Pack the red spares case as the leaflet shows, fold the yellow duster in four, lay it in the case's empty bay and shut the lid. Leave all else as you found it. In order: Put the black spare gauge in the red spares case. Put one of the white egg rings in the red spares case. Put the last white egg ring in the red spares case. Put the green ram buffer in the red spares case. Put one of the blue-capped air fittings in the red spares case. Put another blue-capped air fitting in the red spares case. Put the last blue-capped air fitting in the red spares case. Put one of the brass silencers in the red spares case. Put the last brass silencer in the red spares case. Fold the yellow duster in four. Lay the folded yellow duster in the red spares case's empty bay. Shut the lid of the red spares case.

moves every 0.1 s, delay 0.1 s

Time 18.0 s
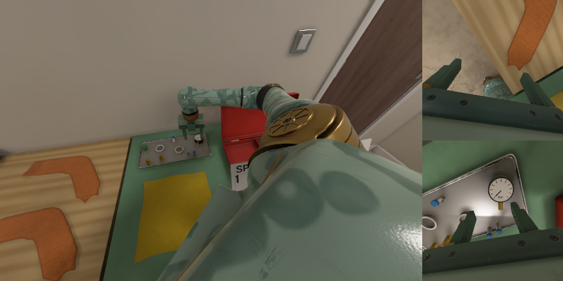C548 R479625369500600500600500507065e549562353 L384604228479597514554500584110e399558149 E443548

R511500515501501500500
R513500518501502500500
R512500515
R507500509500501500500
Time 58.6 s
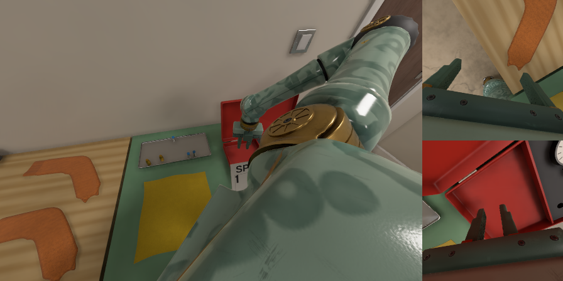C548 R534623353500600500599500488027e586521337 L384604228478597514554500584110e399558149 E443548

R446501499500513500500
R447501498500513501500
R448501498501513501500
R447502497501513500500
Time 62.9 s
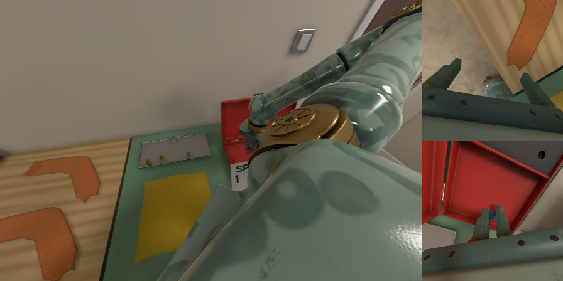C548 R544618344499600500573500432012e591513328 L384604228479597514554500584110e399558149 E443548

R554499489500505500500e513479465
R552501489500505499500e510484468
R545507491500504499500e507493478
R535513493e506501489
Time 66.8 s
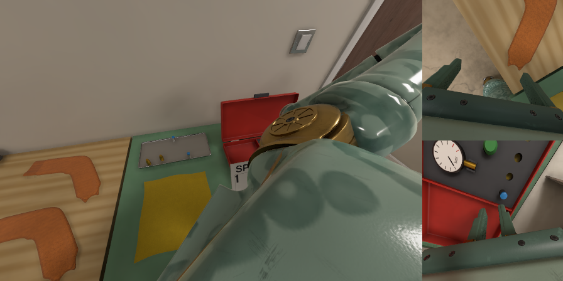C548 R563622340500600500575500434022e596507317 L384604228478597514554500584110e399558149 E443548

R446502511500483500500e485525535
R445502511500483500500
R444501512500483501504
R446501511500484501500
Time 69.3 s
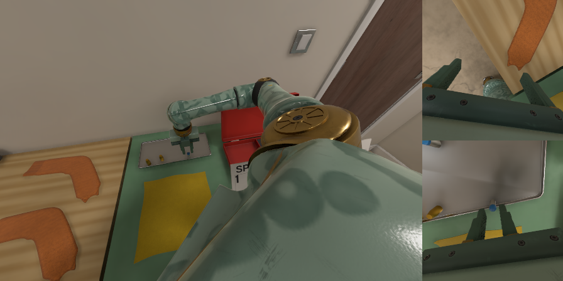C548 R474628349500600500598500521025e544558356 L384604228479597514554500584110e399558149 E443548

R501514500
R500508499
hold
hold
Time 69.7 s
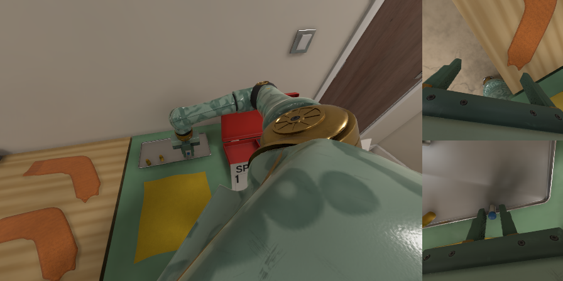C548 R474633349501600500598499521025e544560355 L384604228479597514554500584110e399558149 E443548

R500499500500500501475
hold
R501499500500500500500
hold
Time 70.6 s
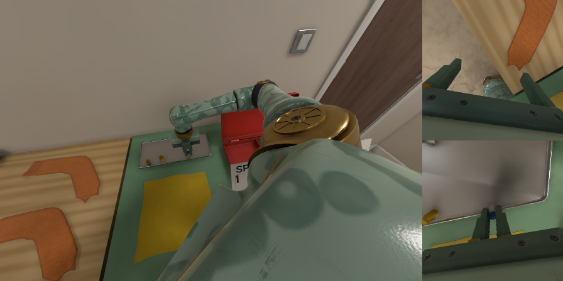C548 R474629349500600500598500521012e544559355 L384604228479597514554500584110e399558149 E443548

R525470503
R540482504
R551495504
R557501503
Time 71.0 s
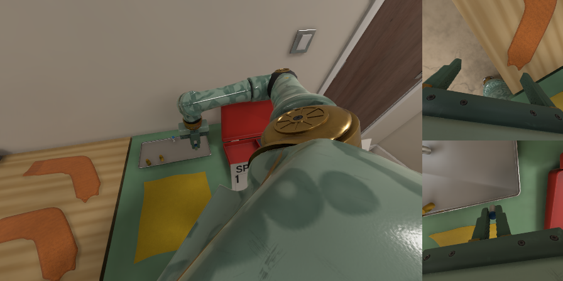C548 R486619350500600500598500521012e555551355 L384604228479597514554500584110e399558149 E443548

R557501501
R555500498
R556499496
R556499494
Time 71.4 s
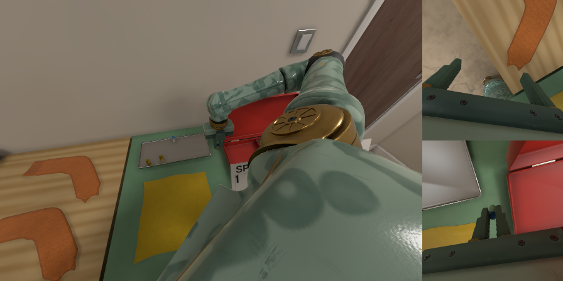C548 R510619350500600500598500521012e574537348 L384604228479597514554500584110e399558149 E443548

R555499493e532465470
R555498492e529467467
R555498491e525469465
R556499490e522470464
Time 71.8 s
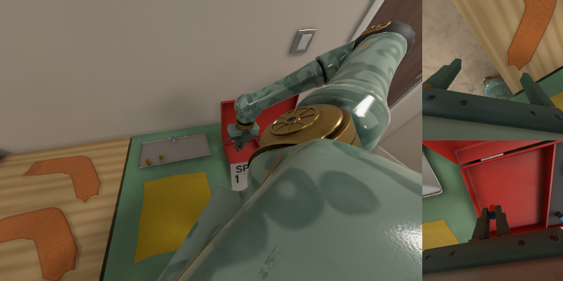C548 R533619347500600500598500521012e588522335 L384604228479597514554500584110e399558149 E443548

R555499491e519474464
R556498491e516476463
R556498491e513480464
R555498491e511484465
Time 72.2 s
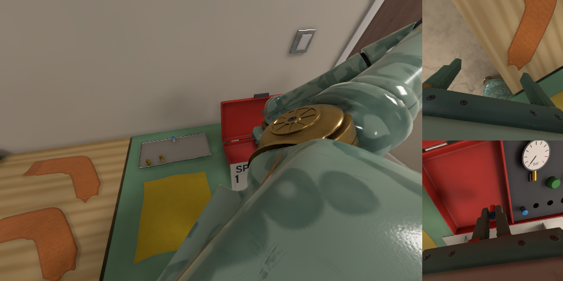C548 R557619344500600500598500521012e596510320 L384604228479597514554500584110e399558149 E443548

R554500492e510488468
R547506493e508497477
R537512494e507505487
R521518496
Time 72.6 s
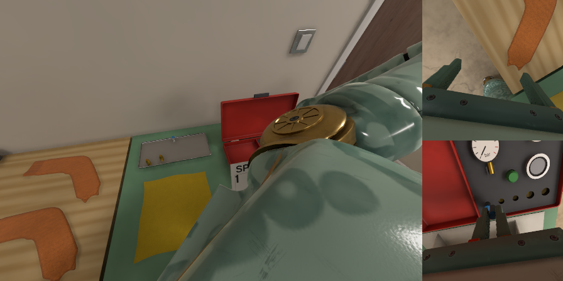C548 R578620340500600500598500521012e601505306 L384604228479597514554500584110e399558149 E443548

R508520499
R501514500
R500505500500500500500
hold
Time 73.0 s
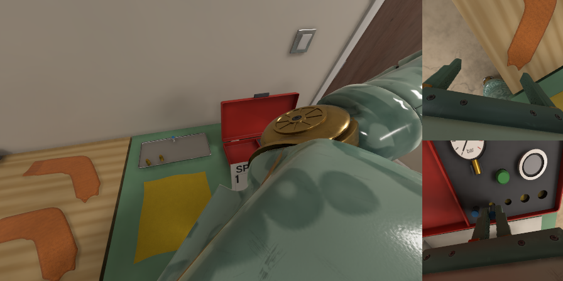C548 R582627340500600500598500521012e602510308 L384604228479597514554500584110e399558149 E443548

hold
hold
R499501500
R499503499
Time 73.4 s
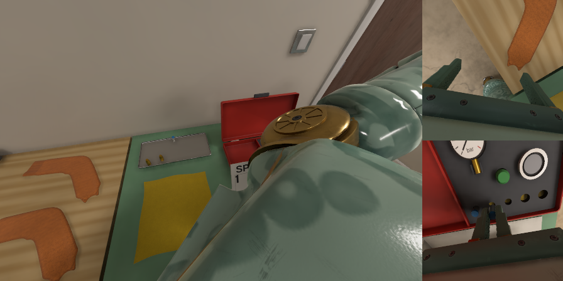C548 R582627340500600500598500521012e602510308 L384604228479597514554500584110e399558149 E443548

R499505499
R500505499
R500504500
R500504500
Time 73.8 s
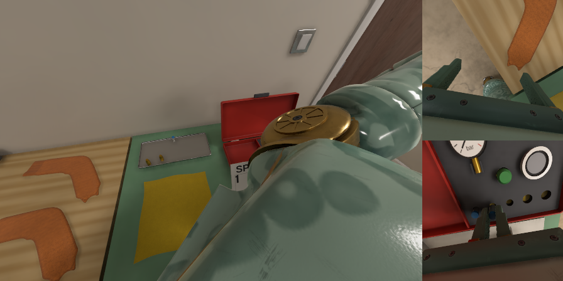C548 R581629339500600500598500521012e602511309 L384604228479597514554500584110e399558149 E443548

R500504500
R500506499
R500505499
R500504499
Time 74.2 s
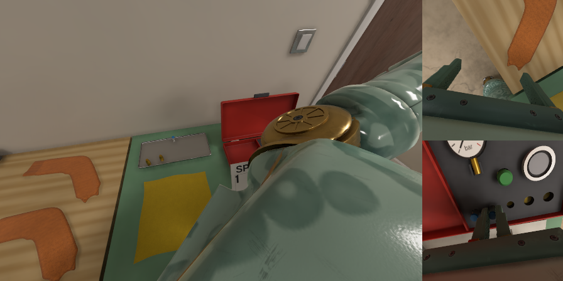C548 R581631339500600500598500521012e602513310 L384604228479597514554500584110e399558149 E443548

hold
R500501499
hold
hold
R500500499500500500515
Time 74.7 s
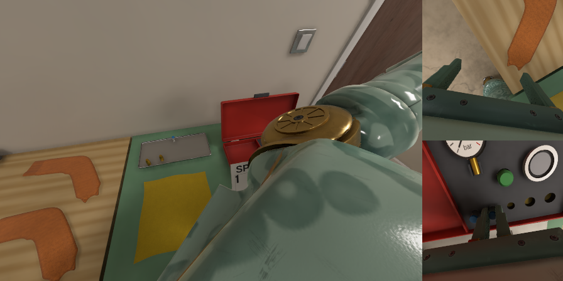C548 R581632339500600500598500521012e602514311 L384604228479597514554500584110e399558149 E443548

R500500499500500500506
hold
hold
R500497501e501500497
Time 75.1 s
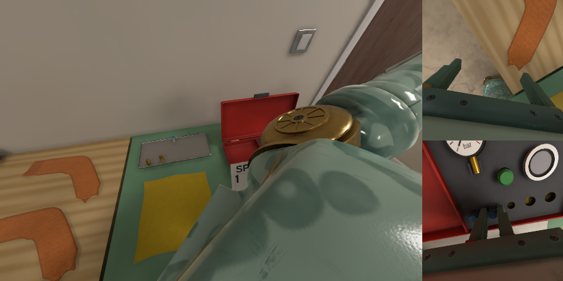C548 R581632339500600500598500521018e602514311 L384604228479597514554500584110e399558149 E443548

R499485501e501490491
R496473500e498481488
R480475503500500500504e495484498
R462484506e492495512
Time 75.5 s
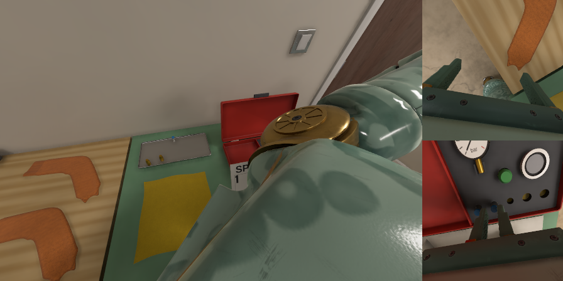C548 R580625340500600500598500521018e602510308 L384604228478597514554500584110e399558149 E443548

R450493508e490505525
R447499509e489513531
R445501509e488518535
R445501508e485522536
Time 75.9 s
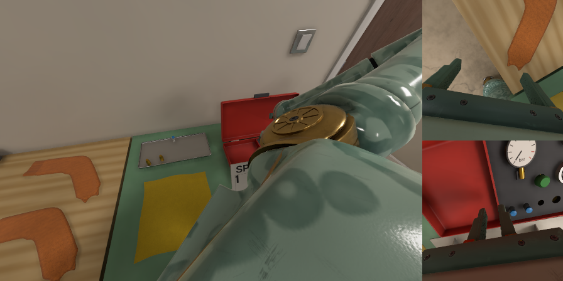C548 R559622343500600500598500521022e598510316 L384604228479597514554500584110e399558149 E443548

R445501508e483524535
R444501509500500501504e478527536
R445501509e477529534
R446501509500500500500
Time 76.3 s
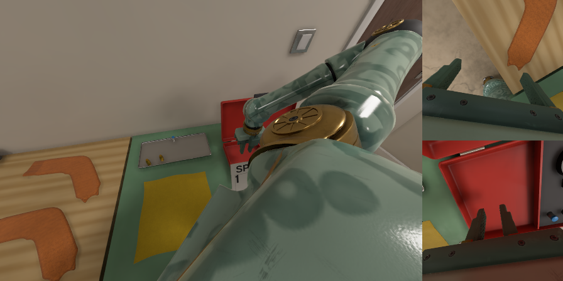C548 R535623347500600500598500521026e591520332 L384604228479597514554500584110e399558149 E443548

R445501509
R445501510
R445501512
R447501513501500501503
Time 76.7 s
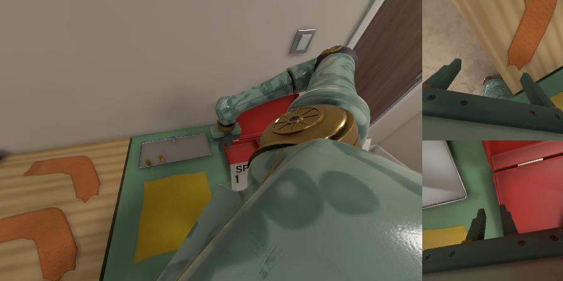C548 R512623351500600499598500521026e578534345 L384604228479597514554500584110e399558149 E443548

R447501516
R448501518501500500496
R448501520
R449502522e454520510
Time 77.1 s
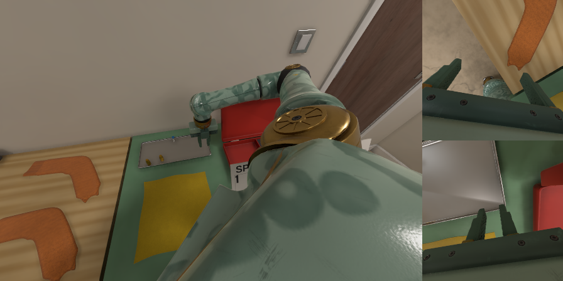C548 R489624358500600499598500521025e561547353 L384604228478597514554500584110e399558149 E443548

R450502523e453515507
R450501523
R449501523
R452501522
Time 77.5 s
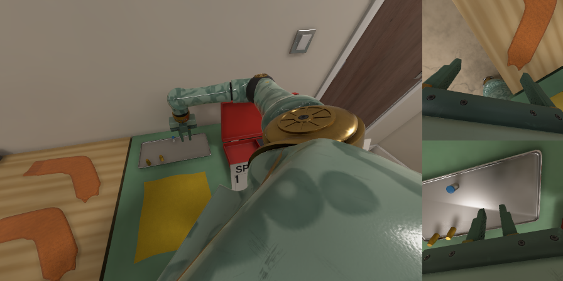C548 R468624367501600499598500521025e540555356 L384604228478597514554500584110e399558149 E443548

R458501520
R469501515
R483500509
hold
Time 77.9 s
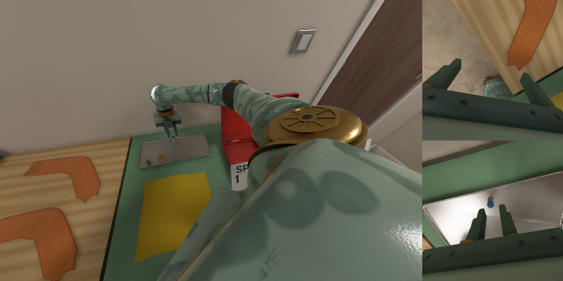C548 R451625374501600499598500521025e521559355 L384604228479597514554500584110e399558149 E443548

hold
hold
hold
hold
R501509501
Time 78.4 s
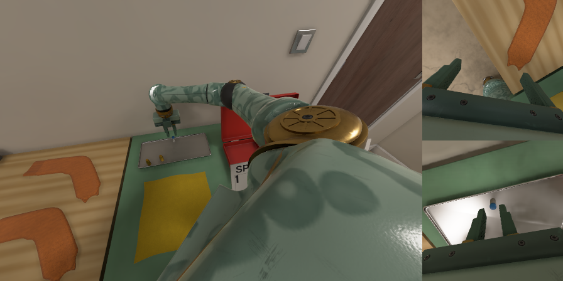C548 R451625375500600500598500521025e520559354 L384604228479597514554500584110e399558149 E443548

R501517501
R501519500
R500515500
R501509500
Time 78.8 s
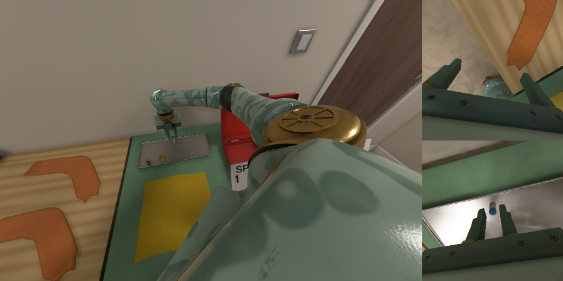C548 R451630375500600500598500521025e519562353 L384604228479597514554500584110e399558149 E443548

hold
R500499500
R500499499500500501475
hold
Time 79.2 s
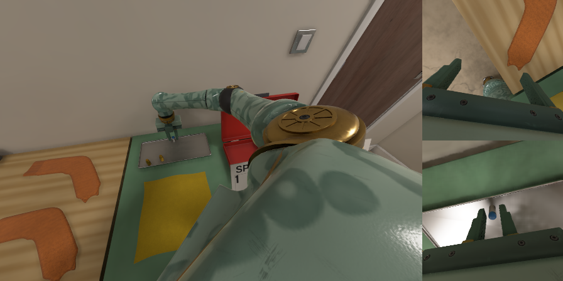C548 R451633375500600500598500521025e519563353 L384604228479597514554500584110e399558149 E443548

hold
hold
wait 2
R500485500
R502470500
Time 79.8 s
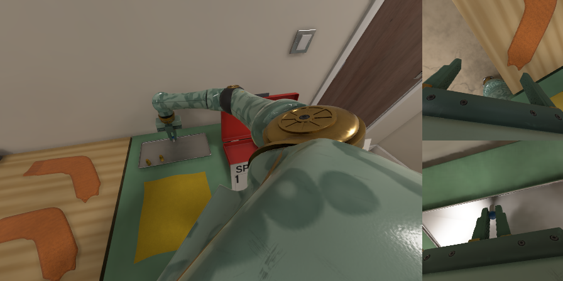C548 R451633375499600500598501521012e519563353 L384604228479597514554500584110e399558149 E443548

R511464496500501500500
R523469489500503499500
R536482483499506499500
R546494479499507500500
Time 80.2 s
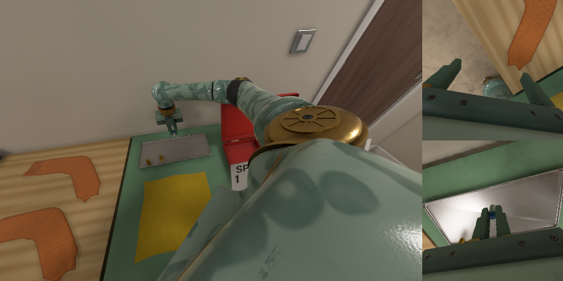C548 R456620373499600501598500519012e527557356 L384605228479597514554500584110e399558149 E443548

R551500477499508500500
R553501477499508499500
R553501476499508499500
R553502476499508499500
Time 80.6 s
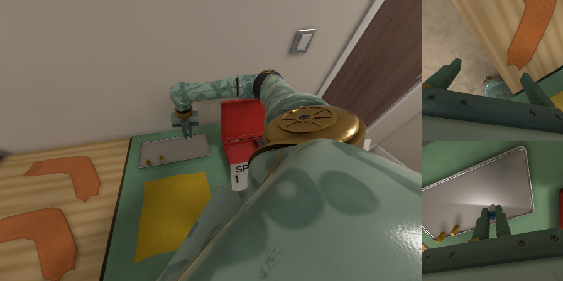C548 R476619364499600501600501508012e547552356 L384604228479597514554500584110e399558149 E443548

R554501477499508499500
R554501480499508499500
R554500483499508500500
R555500484499508500500
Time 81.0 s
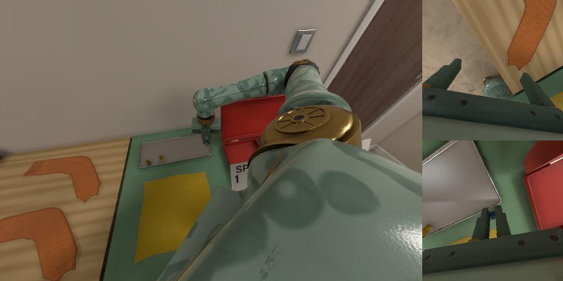C548 R498619355500600501600500497012e567543351 L384604228479597514554500584110e399558149 E443548

R556500487499508500500e540468473
R555499490499508500500e536469470
R556499492499508500500e534471466
R556499493500508499500
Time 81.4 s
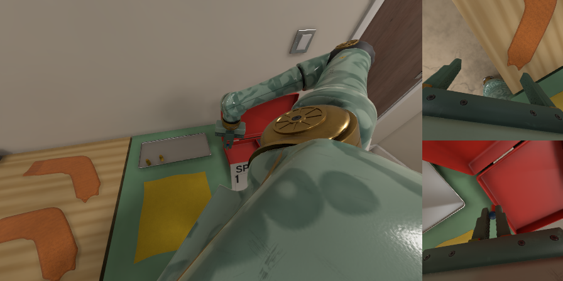C548 R521619350499600500599501485012e584529340 L384604228479597514554500584110e399558149 E443548

R556499493500508499500
R555498493500507500500
R555498493499508500500e520478461
R555499493500508499500e518483461
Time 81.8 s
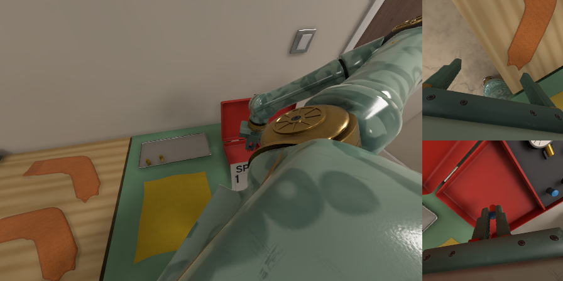C548 R545619347499600500597501474012e595517325 L384604228479597514554500584110e399558149 E443548

R555499493500508499500e515485463
R555499493500508500500e512487464
R555499494500508500500e510490466
R554500494500507500500e505490474
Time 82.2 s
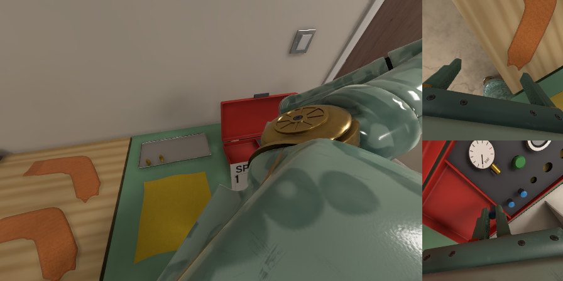C548 R568619344500600500593500463012e602510308 L384604228479597514554500584110e399558149 E443548

R547505494499506500500e499490490
R537512495499505499500e496494505
R522519498500503499500e497504512
R508521500
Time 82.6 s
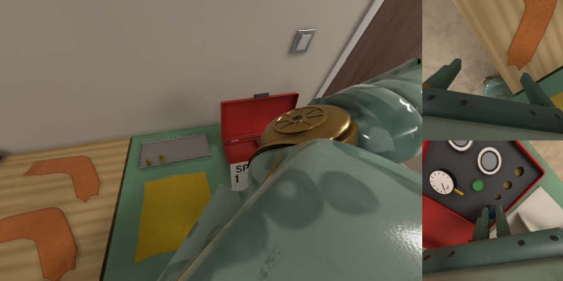C548 R588621342499600499589500455012e603507303 L384604228479597514554500584110e399558149 E443548

R501514500
hold
hold
hold
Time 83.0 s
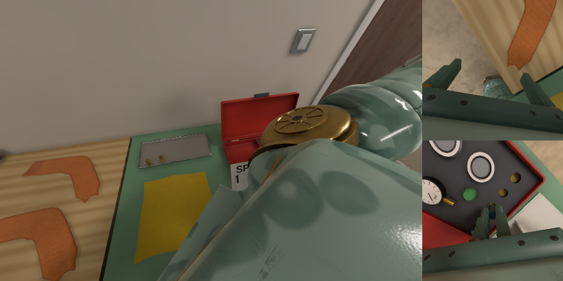C548 R590627341500600500589500454012e603510306 L384604228479597514554500584110e399558149 E443548

R500500500
R499502500
R499503499
R499504499
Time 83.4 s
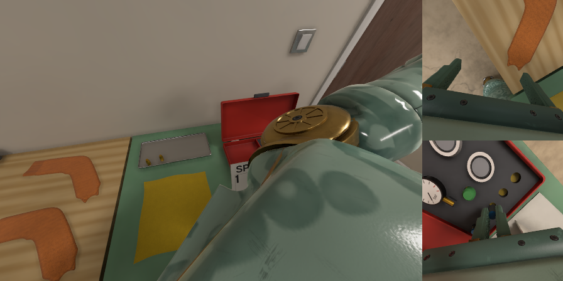C548 R590627342500600500589500454012e603510307 L384604228479597514554500584110e399558149 E443548

R500505499
R500505500
R500504500
R500504500
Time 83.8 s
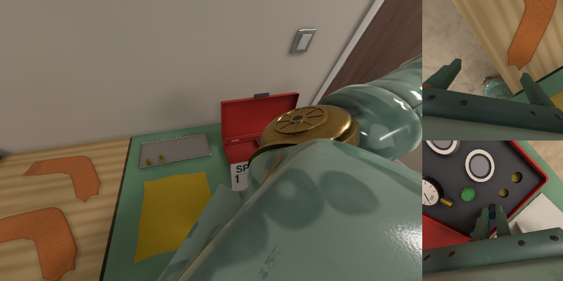C548 R590629341500600500589500454012e603511308 L384604228479597514554500584110e399558149 E443548

R500504500
R500505500
R500504500
R500503500
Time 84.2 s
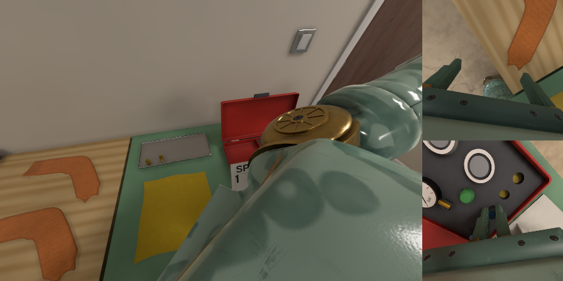C548 R590631341500600500589500454012e603513309 L384604228479597514554500584110e399558149 E443548

hold
hold
R500500499500500500514
R500500499500500500506
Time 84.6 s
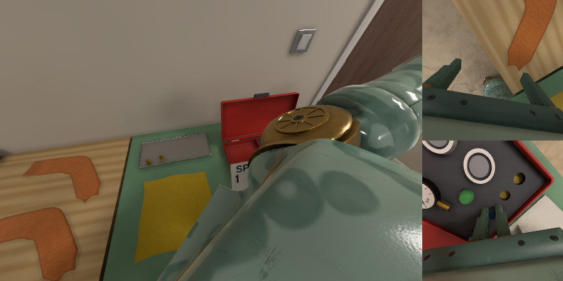C548 R590632341500600500589500454012e603513310 L384604228479597514554500584110e399558149 E443548

hold
R500499500
R500497500
R500485500e501491490
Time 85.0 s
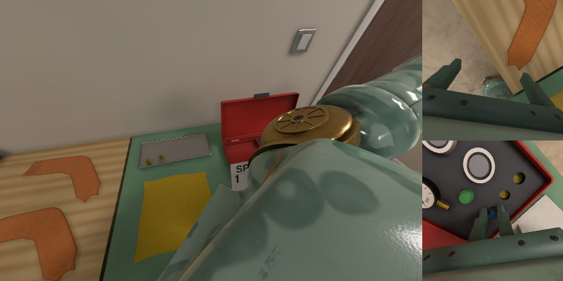C548 R590632341500600500589500454018e603513310 L384604228479597514554500584110e399558149 E443548

R496473501e499482485
R479474502500497500505e494482496
R461483504500494500503e491489511
R449493507500493500500e490498523
